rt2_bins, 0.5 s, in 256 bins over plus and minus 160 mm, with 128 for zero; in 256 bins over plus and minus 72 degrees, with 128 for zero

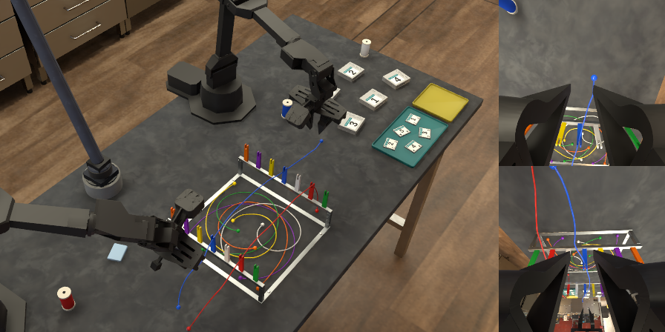R 397 -135 164, 5 47 -88, -100 7 -2, 28. L 435 363 168, -1 8 -100, 100 -8 -2, 27. Camera 893 -696 1231, -36 58 -73, 84 55 3

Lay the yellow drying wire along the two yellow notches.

0 127 124 144 128 128 128 147 128 126 140 128 128 128 150
